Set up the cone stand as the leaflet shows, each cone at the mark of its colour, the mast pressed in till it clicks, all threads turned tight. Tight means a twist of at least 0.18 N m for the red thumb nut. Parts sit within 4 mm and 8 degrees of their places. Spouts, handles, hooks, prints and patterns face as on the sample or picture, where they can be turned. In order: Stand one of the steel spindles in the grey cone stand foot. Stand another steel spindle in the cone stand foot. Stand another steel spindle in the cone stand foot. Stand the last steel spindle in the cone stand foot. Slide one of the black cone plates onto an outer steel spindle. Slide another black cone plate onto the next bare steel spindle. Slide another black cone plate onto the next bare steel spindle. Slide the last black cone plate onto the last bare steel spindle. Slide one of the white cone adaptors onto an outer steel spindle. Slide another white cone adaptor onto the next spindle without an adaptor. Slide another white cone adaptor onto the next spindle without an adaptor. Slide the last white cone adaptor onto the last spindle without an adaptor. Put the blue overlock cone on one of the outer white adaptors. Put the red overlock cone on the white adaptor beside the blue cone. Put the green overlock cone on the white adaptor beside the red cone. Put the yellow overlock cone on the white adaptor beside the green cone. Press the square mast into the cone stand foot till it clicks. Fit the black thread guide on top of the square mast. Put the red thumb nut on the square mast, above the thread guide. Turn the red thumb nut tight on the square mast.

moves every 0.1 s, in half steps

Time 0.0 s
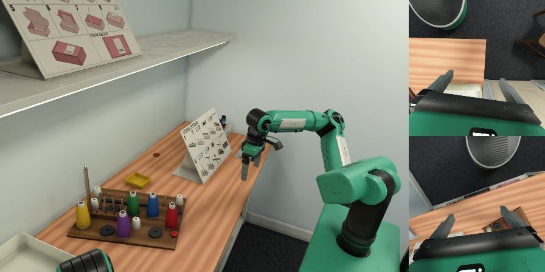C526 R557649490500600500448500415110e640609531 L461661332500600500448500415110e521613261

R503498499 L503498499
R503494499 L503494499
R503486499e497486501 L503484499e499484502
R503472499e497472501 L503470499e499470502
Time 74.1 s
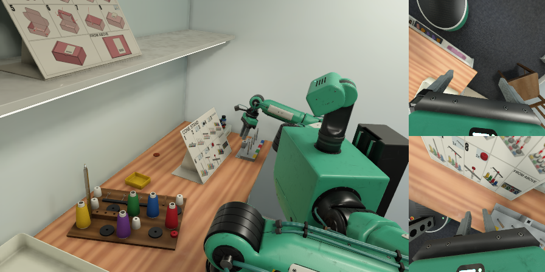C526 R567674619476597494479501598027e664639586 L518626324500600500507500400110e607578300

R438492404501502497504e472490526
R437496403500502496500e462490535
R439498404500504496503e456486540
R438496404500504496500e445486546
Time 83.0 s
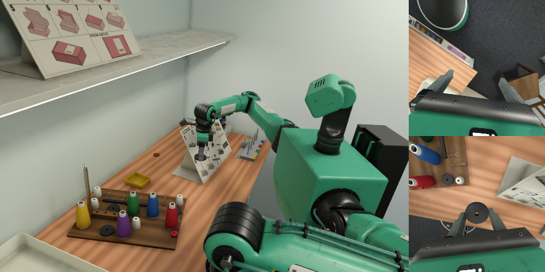C526 R510663538500600499499501600054e568619610 L518626324500600500507500400110e607578300

R561502596500502500500
R561502596500502500500
R561504598
R559504597502502499500
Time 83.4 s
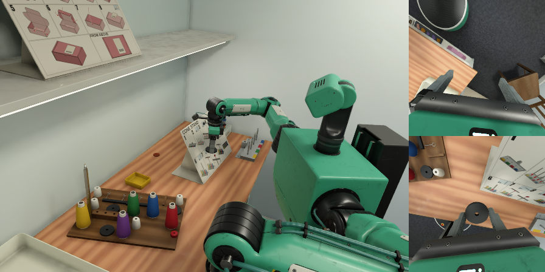C526 R524664561499600499500501600054e596626614 L518626324500600500507500400110e607578300

R558502595502504499500e613532491
R559502597e608536484
R561504596e603520478
R560506594502502499500e602494476
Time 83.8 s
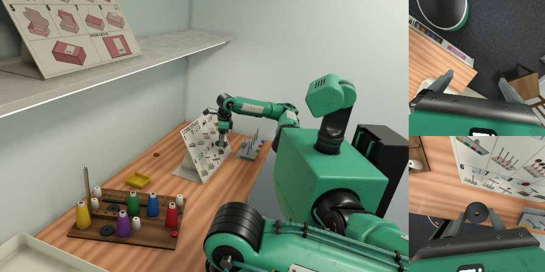C526 R535665579500600499502501600054e620632611 L518626324500600500507500400110e607578300

R561502596502504499500e596474472
R561502596e587468469
R559500597e578476468
R558502595503502501500
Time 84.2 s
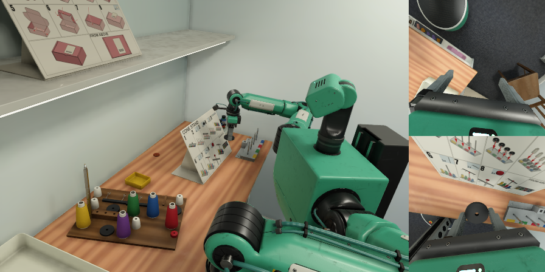C526 R549666602500600499504501600054e639626604 L518626324500600500507500400110e607578300

R561504596502504499500
R561502596e548504474
R561502596500502500500e540504477
R561504596e530504479
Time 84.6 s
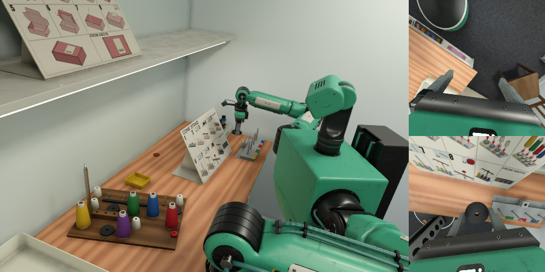C526 R561667622500600499506501600054e649626599 L517626324500600500507500400110e607578300

R561502598502504499500e526502483
R558502595e517498489
R560506594e509502494
R558504595502502499500
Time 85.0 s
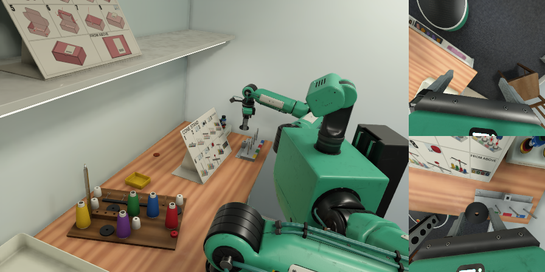C526 R572668640500600499507501600054e653627596 L518626324500600500507500400110e607578300

R559502597
R559502597500502500500e491496506
R559502597500502500500e485496510
R559504597502504499500e481496512
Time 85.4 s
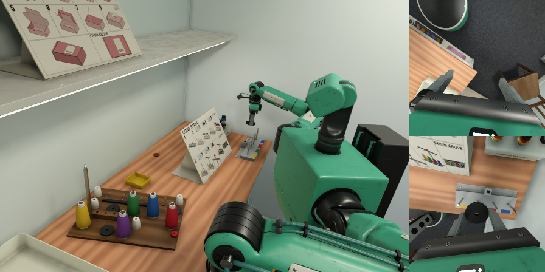C526 R586669663499600498509502600054e651625597 L518626324500600500507500400110e607578300

R559508597e473496518
R555512594502502499500e465498521
R554518590e460500523
R549522584502502499500
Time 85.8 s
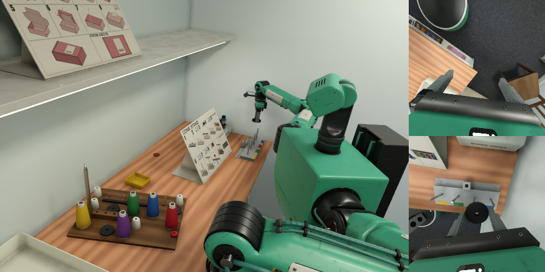C526 R598672683499600498511502599054e644625601 L518626324500600500507500400110e607578300

R542528572
R536534561
R524548544
R516558530
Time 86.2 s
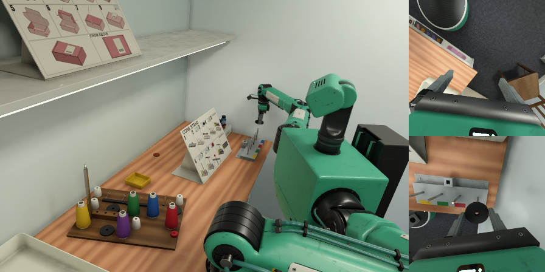C526 R605680693499600499512501599054e635626606 L518626324500600500507500400110e607578300

R506548515
R502530504
R499516498
hold
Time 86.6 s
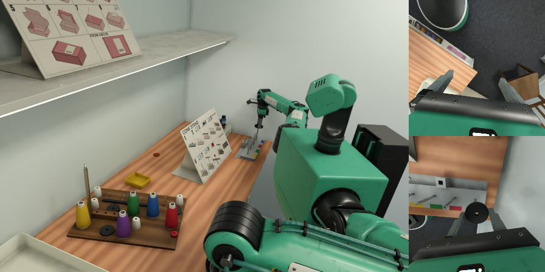C526 R606688696500600499512501599054e632629607 L518626324500600500507500400110e607578300

hold
R501498497
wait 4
Re501508497
R498498496
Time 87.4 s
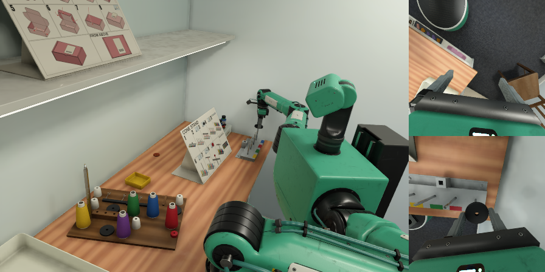C526 R606688695499600499512501599054e633629607 L518626324500600500507500400110e607578300

hold
hold
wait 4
R500500496
R499504492
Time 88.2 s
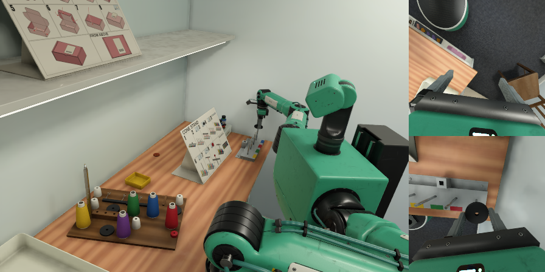C526 R605689695500600499512501599054e633630607 L518626324500600500507500400110e607578300

R500508494
R500510496
R501510497
R502510499
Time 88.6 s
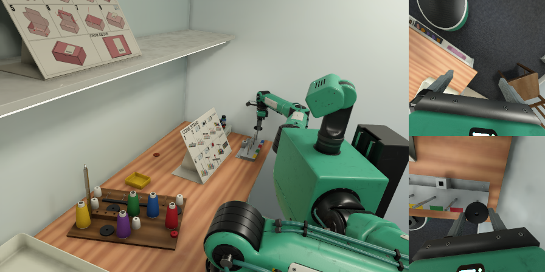C526 R605691694500600499512501599054e634631606 L518626324500600500507500400110e607578300

R502506499
hold
hold
hold
R502512499
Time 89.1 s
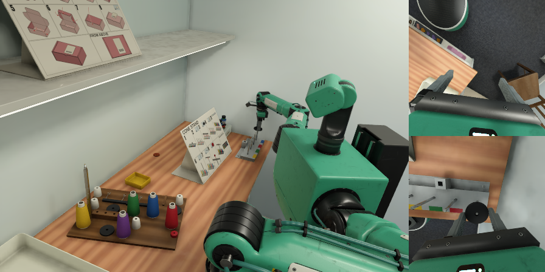C526 R605692694500600499512501599054e634631606 L518626324500600500507500400110e607578300

R502530499
R502550499
R502564499
R500564500e486534502
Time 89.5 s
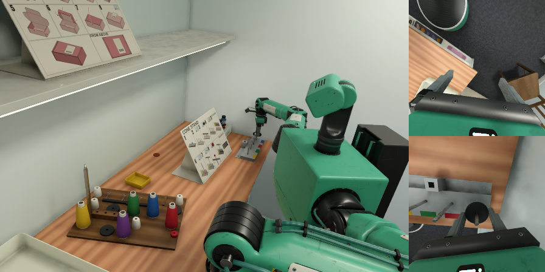C526 R605702694500600499512501599054e632635607 L518626324500600500507500400110e607578300

R500558500
R500538500
R504522498
hold
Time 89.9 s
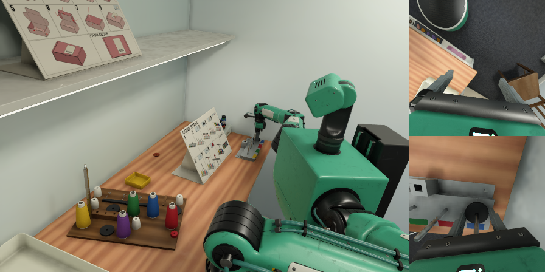C526 R605711695500600499512501599054e630640607 L517626324500600500507500400110e607578300

R504502498
R502498499
hold
R502498499500500500510
hold
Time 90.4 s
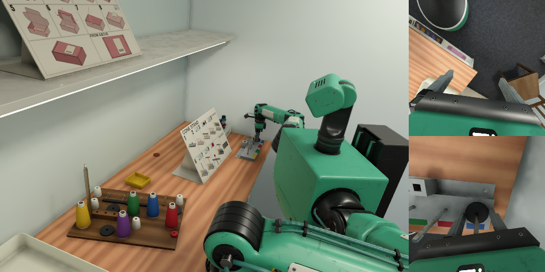C526 R605712695500600499512501599064e629640607 L518626324500600500507500400110e607578300

hold
R499496498
R499494498
R502482499
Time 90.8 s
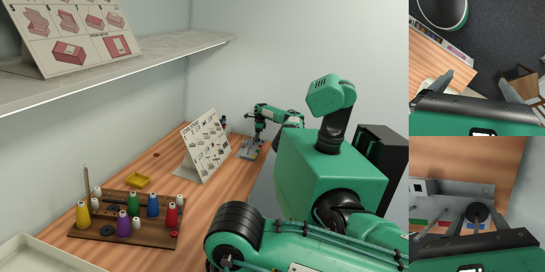C526 R605712695500600499512501599064e629640607 L518626324500600500507500400110e607578300

R502464499
R501436497
R501412497
R500398496e519462494
